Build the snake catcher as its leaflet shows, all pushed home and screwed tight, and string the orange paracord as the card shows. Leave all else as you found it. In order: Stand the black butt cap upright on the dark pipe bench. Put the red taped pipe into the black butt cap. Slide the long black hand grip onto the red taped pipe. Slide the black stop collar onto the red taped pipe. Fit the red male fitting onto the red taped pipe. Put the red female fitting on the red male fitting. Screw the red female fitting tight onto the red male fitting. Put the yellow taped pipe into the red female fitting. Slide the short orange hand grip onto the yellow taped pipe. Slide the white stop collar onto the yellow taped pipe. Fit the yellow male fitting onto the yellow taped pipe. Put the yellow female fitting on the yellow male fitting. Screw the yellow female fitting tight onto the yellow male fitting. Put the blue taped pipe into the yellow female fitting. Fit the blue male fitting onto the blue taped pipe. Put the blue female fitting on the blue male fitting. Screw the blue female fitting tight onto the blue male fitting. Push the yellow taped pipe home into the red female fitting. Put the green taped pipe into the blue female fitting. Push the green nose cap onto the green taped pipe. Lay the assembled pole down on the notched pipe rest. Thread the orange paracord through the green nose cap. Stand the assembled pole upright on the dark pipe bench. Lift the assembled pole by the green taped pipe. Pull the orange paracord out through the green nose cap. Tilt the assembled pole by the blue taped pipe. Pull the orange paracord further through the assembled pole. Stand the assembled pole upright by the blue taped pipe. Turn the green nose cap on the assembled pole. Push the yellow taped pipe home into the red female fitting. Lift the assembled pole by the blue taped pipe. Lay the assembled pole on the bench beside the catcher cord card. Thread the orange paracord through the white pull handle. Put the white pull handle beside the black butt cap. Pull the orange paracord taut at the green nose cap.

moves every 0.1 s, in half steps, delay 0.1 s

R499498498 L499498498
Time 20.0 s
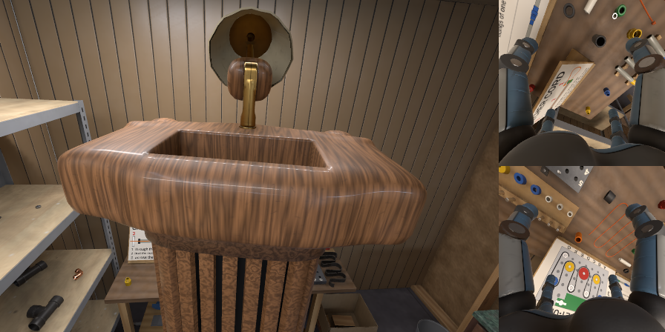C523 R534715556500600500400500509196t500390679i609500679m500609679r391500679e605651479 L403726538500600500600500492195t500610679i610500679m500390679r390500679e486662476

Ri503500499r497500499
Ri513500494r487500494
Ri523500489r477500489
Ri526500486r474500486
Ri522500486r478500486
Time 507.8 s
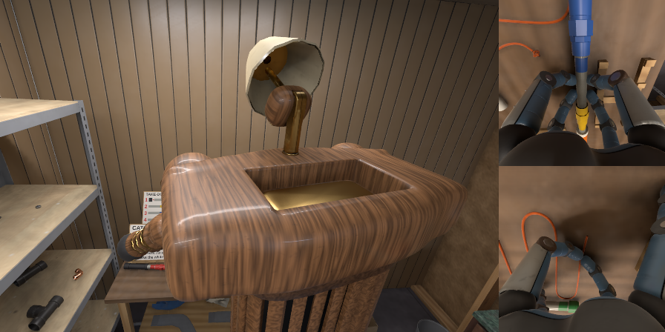C523 R516782553500600500578500437000t500491663i646500657m500509663r355500657e588640525 L450776509500600500570500429029t500524679i524499678m501476678r475500678e396666428

Rt500505500m500494502 Lt501490495
Rm500494501 Lt501490495
Rt500503498i499500501m500496497r500500501 Lt501490495
Rt500506495i496500504m500492494r503500503 Lt501490495
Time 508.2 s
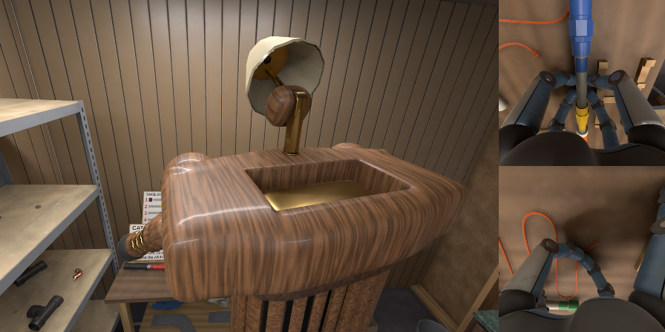C523 R516781553500600500578500437000t500492665i646500657m500507666r355500657e588640525 L450776509500600500570500429029t500524679i524499678m501476678r475500678e396666428

Rt500507494i492500506m500490493r508500506 Lt501490495
Ri492500506m500490494r508500506 Lt501490495
Ri492500506r508500506 Lt501490495r512493494
Ri492500506r508500506 Lt501490495
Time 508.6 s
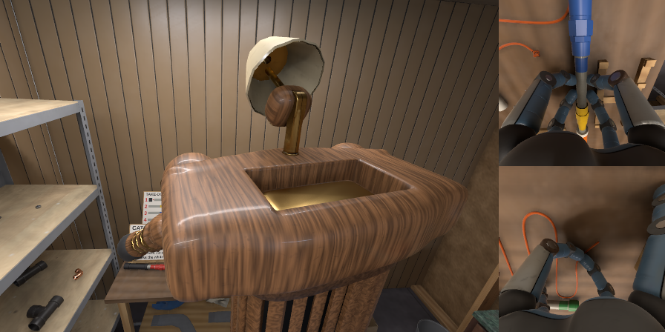C523 R516781553500600500578500437000t500492665i639500663m500507665r361500663e588640525 L450776509500600500570500429029t500524679i524499678m501476678r475500678e397666428

Ri492500505r508500505 Lt501490495
Ri492500505r508500505 Lt501490495
Ri492500505r508500505 Lt501490495
Ri492500505r508500505 Lt501490495
Ri492500505 Lt501490495
Ri492500505r508499505 Lt501490495
R501500497e491500500 Lt501490495
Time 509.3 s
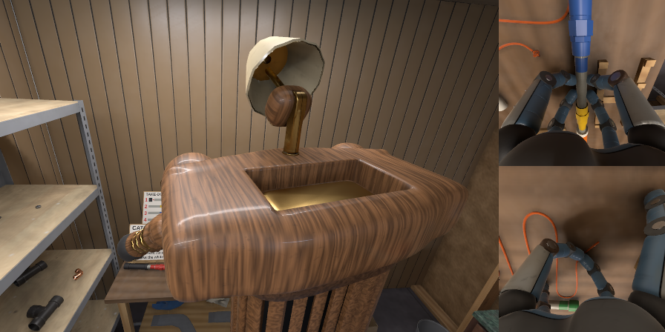C523 R516781553500600500578500437000t500492665i632500668m500507665r367501667e588640525 L450776509500600500570500429029t500524679i524499678m501476678r475500678e397666428

R501488497i492500505e495490504 Lt501490495
R501472497i492500505r508500505e503482507 Lt501490495
R501458497i491500505r508500505e509476509 Lt501490495
R497444499i492500504r508500504e509468511 Lt501490495
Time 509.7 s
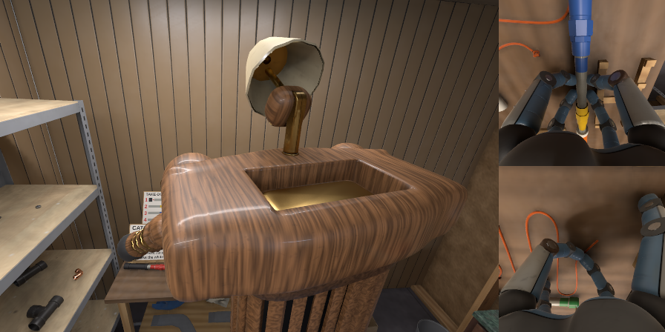C523 R516778553500600500578500437000t500492665i625500672m500507665r374500672e589637526 L450776510500600500570500429029t500524679i524499678m501476678r475500678e396666428

R492434497i492500504r508500504e508462512 Lt501490495
R486426498r506500503e504458514 Lt501490495
R481424497e499458513 Lt501490495
R483430497e494464511 Lt501490495
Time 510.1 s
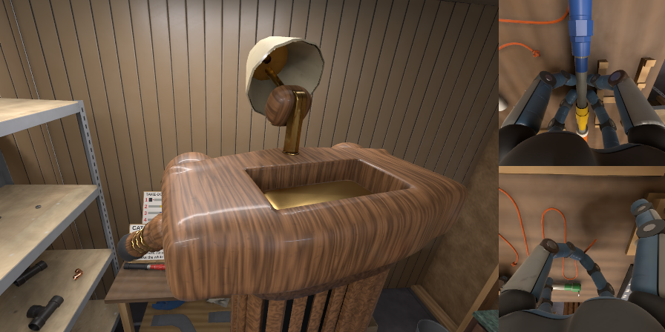C523 R514764553500600501578501437000t500492665i616500677m500507665r383500676e592627529 L450776509500600500570500429029t500524679i524499678m501476678r475500678e396666428

R487446499e492474508 Lt501490495
R493468499e497484503 Lt501490495
R497486497498500501500 Lt501490495
Lt501490495
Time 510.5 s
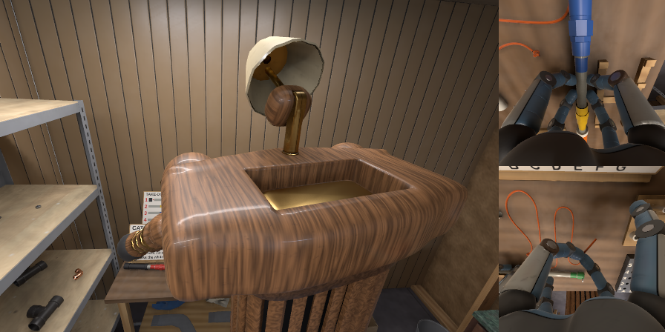C523 R511753553500600500578500437000t500492665i615500677m500507665r384500677e593620531 L450776509500600500570500429029t500524679i524499678m501476678r475500678e396666428

Lt501490495
Lt501490495
R501498497 Lt501490495
Lt501490495
Lt501490495
R497488499500506500500 Lt501490495
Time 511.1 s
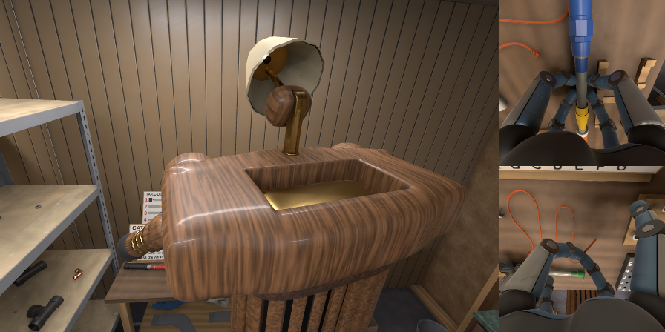C523 R511752553500600500578500437000t500492665i615500677m500507665r384500677e593620531 L450776509500600500570500429029t500524679i524499678m501476678r475500678e396666428

R491474500500516500500 Lt501490495
R482454499500528500500 Lt501490495
R475436498500540500500e490470507 Lt501490495
R469424499500548500500e482464508 Lt501490495
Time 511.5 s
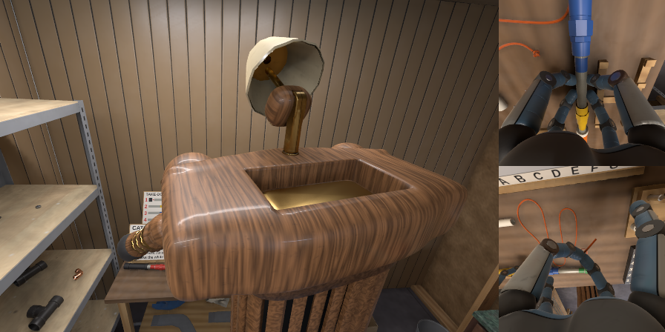C523 R508745553500600500566500425000t500492665i615500677m500507665r384500677e593617532 L450776509500600500570500429029t500524679i524499678m501476678r475500678e396666428

R467420499499550498500e481464506 Lt501490495
R465418500499550498500e483464506 Lt501490495
R467418499500552500500e483464506 Lt501490495
R464426498500552500500e476472504 Lt501490495
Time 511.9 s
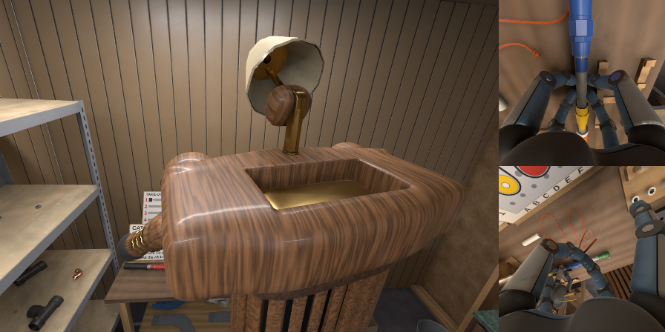C523 R500727554500600500533500406000t500492665i615500677m500507665r384500677e591608533 L450776509500600500570500429029t500524679i524499678m501476678r475500678e397666428

R458438495500550500500e469478503 Lt501490495
R452472486500542500500e457500502 Lt501490495
R448510477497532499500e445522498 Lt501490495
R451536474497524499500e441534496 Lt501490495
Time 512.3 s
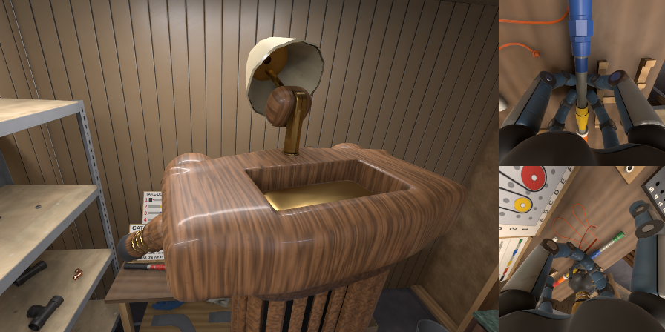C523 R491718552500600500498500400000t500492665i615500677m500507665r384500677e585602534 L450776509500600500570500429029t500524679i524499678m501476678r475500678e396666428

R457544471500518500500 Lt501490495
R470548467502514499500 L502498499t501490495
R485548465502512499500 Lt501490495
R502548464502510499500 Lt501490495
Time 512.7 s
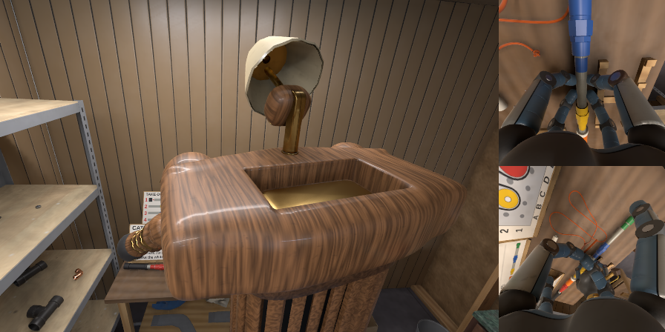C523 R482728546501600499484499401000t500492665i615500677m500507666r384500677e574609533 L450776510500600500570500429029t500524679i524499678m501476678r475500678e397666428

R514546463499506498500e487528495 Lt501490495
R522544466499502498500 Lt501490495
R525542467501502497500 Lt501490495
R527540468500502496500 Lt501490495
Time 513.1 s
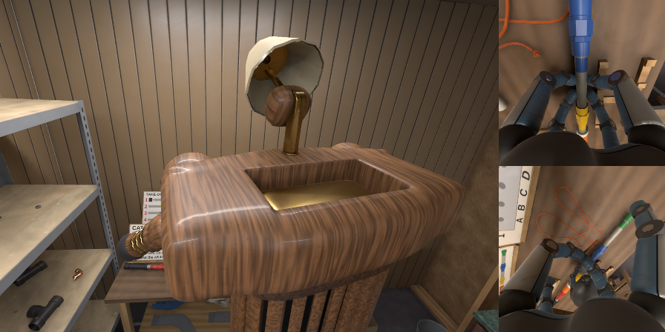C523 R484738538503600499479500402000t500492665i615500677m500507666r384500677e573615532 L450776510500600500570500429029t500524679i524499678m501476678r475500678e397666428

R528536470498502496500 Lt501490495
R529534472498502496500 Lt501490495
R532534473500502496500e500518496 Lt501490495
R531534471498502496500e500516496 Lt501490495
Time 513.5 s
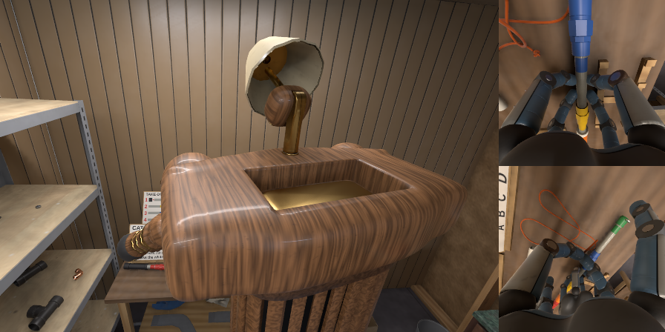C523 R490747532506600498478500403000t500492665i615500677m500507666r384500677e574620531 L450776510500600500570500429029t500524679i524499678m501476678r475500678e397666428

R529532472498502496500 Lt501490495
R529530472 Lt501490495
R526528471501502497500 Lt501490495
R525526472500504496500 Lt501490495
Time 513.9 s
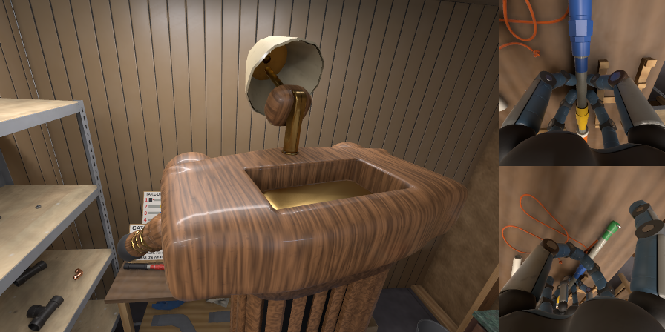C523 R497754526509600498476500403000t500492665i615500677m500507666r384500677e576623530 L450776510500600500570500429029t500524679i524499678m501476678r475500678e397666428

R521524473498502496500 Lt501490495
R518522472498502496500 Lt501490495
R518522472 Lt501490495
R517522470499502498500e494514496 Lt501490495
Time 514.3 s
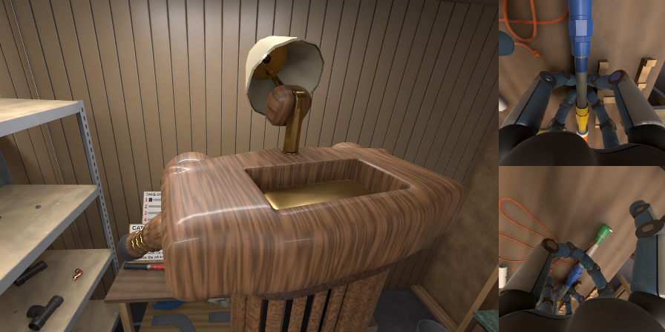C523 R501760520511599497474500403000t500492665i615500677m500507666r384500677e577627529 L450776510500600500570500429029t500524679i524499678m501476678r475500678e397666429

R517522470499502498500 Lt501490495
R515520476 Lt501490495
R512520482499500498500 Lt501490495
R507518490 Lt501490495
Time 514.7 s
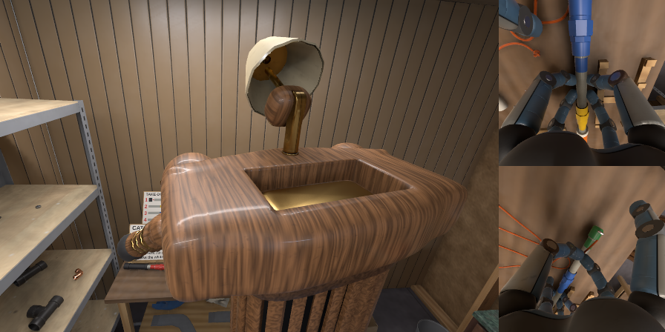C523 R504765515513599496473500404000t500492665i615500677m500507666r384500677e577630528 L450776510500600500570500429029t500524679i524499678m501476678r475500678e397666429

R504516494 Lt501490495
R503510497 Lt501490495
Lt501490495
Lt501490495
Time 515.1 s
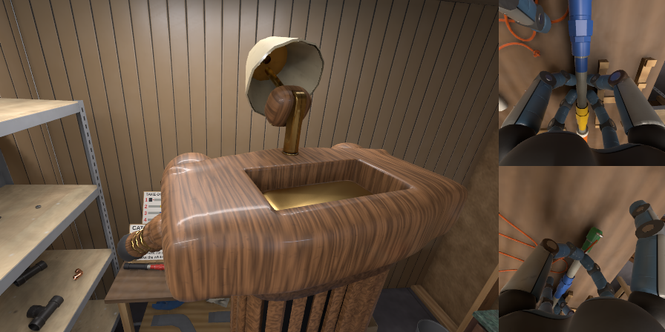C523 R505768514513599496473499404000t500492665i615500677m500507666r384500677e576633527 L450776510500600500570500429029t500524679i524499678m501476678r475500678e397666429

Lt501490495
Lt501490495
R502498499502498499500 Lt501490495
R504500498502496499500 Lt501490495
R505500498500494500500 Lt501490495
R505500498500492500500 Lt501490495
R505500498500492500500 Lt501490495
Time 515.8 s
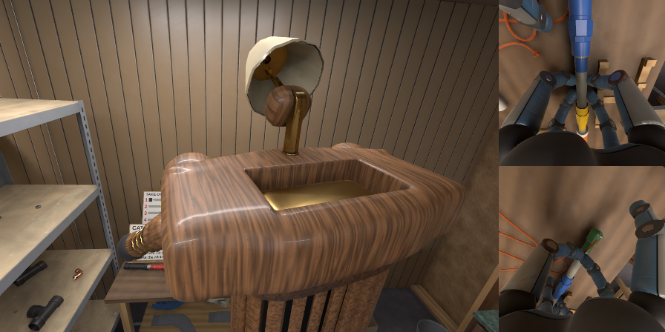C523 R505768514514599497476500403000t500492665i615500677m500507666r384500677e576633527 L450776510500600500570500429029t500524679i524499678m501476678r475500678e397666429

R505500498500492500500 Lt501490495
R505498498 Lt501490495
R504498498500498500500 Lt501490495
Lt501490495
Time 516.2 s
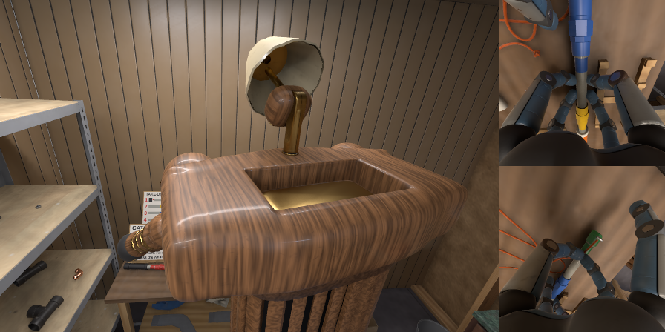C523 R506769514514599497481500402000t500492665i615500677m500507666r384500677e576632528 L450776510500600500570500429029t500524679i524499678m501476678r475500678e397666429

Lt501490495
Lt501490495
Lt501490495
R501500497 Lt501490495
R500502496 Lt501490495
R499506494 Lt501490495
R502504495 Lt501490495
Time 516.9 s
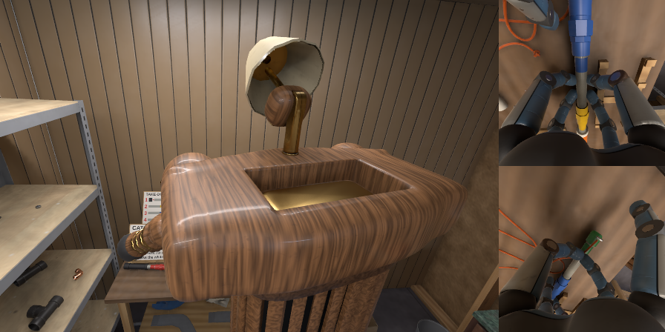C523 R506769514514599497481500402000t500492665i615500677m500507666r384500677e576633528 L450776510500600500570500429029t500524679i524499678m501476678r475500678e397666429

Lt501490495
R505498498 Lt501490495
R507500497 Lt501490495
R507500497 Lt501490495
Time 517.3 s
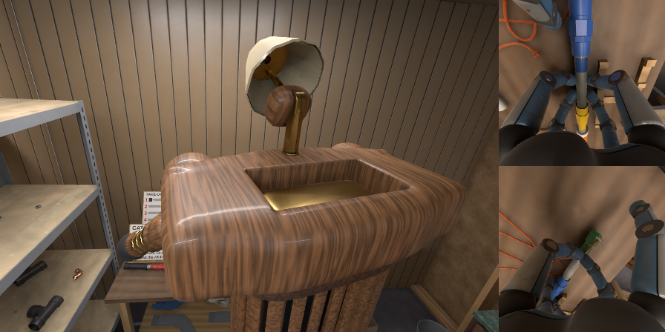C523 R506770513514599497482500402000t500492665i615500677m500507666r384500677e576633527 L450776510500600500570500429029t500524679i524499678m501476678r475500678e397666429

R507500497 Lt501490495
R509500496 Lt501490495
R509500496 Lt501490495
R510500498 Lt501490495
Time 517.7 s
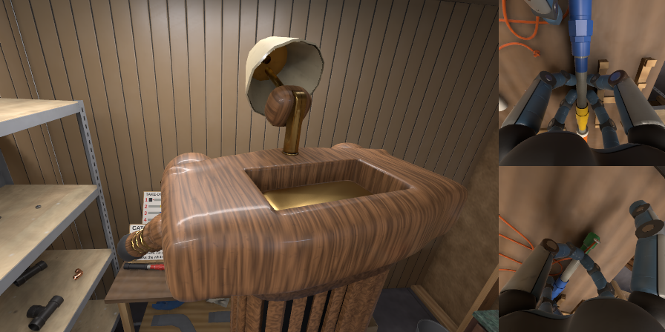C523 R507770513514599497481500402000t500492665i615500677m500507666r384500677e577633527 L450776510500600500570500429029t500524679i524499678m501476678r475500678e397666429

R510500498e514512496 Lt501490495
R505500498 Lt501490495
Lt501490495
Lt501490495
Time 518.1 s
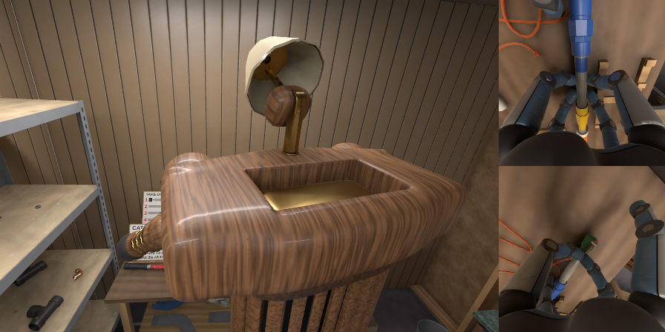C523 R509770513514599497481500402000t500492665i615500677m500507666r384500677e579635527 L450776510500600500570500429029t500524679i524499678m501476678r475500678e397666429

Lt501490495
Lt501490495
R505500498 Lt501490495
R507500497 Lt501490495
R509500496 Lt501490495
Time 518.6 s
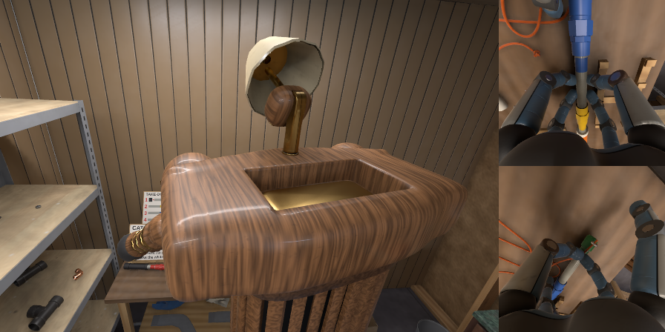C523 R509771513514599497481500402000t500492665i615500677m500507666r384500677e579635527 L450776510500600500570500429029t500524679i524499678m501476678r475500678e397666429

R511500495 Lt501490495
R512502497 Lt501490495
R512502497 Lt501490495
R511502495 Lt501490495
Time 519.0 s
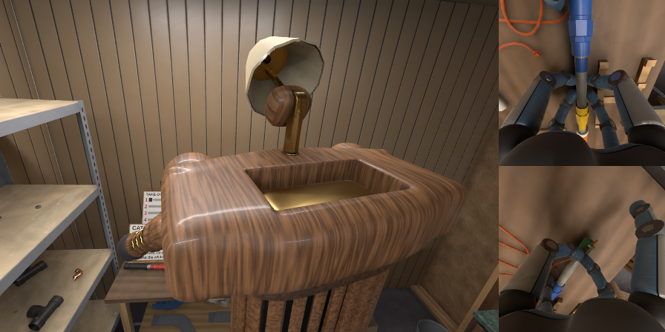C523 R511771512514599497482500402000t500492665i615500677m500507666r384500677e581635527 L450776510500600500570500429029t500524679i524499678m501476678r475500678e397666429

R511500495 Lt501490495
R510500498 Lt501490495
R508500499 Lt501490495
Lt501490495
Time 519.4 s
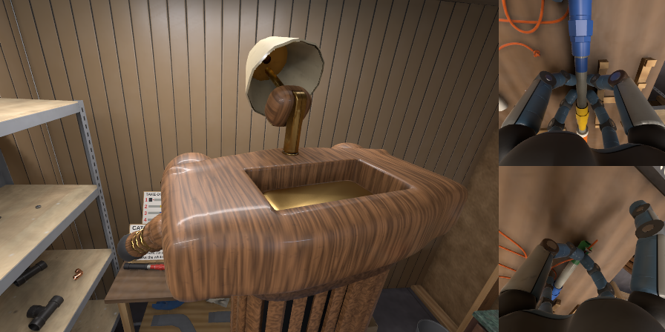C523 R513772512514599497481500402000t500492665i615500677m500507666r384500677e582635527 L450776510500600500570500429029t500524679i524499678m501476678r475500678e397666429

Lt501490495
Lt501490495
Lt501490495
Rt500506495i501500500m500491494r499500500 Lt501490495
Rt500501496i509500495m500497495r491500495 Lt501490495
Rt500493498i520500489m500507497r483500491 Lt501490495
Rt500489498i522500487m500513498r472500482 Lt501490495
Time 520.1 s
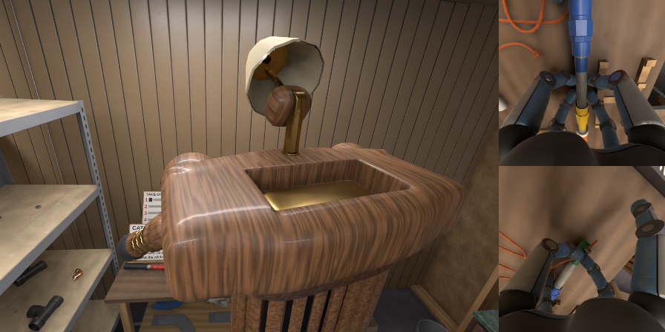C523 R513772512514599497481500402000t500491664i620500675m500507665r380500675e583635527 L450776510500600500570500429029t500524679i524499678m501476678r475500678e397666429

Rt500489499i520500487m500513499 Lt501490495
Rt500494500i513500490m500509501 Lt501490495
Ri508500493r495500496 Lt501490495
Lt501490495
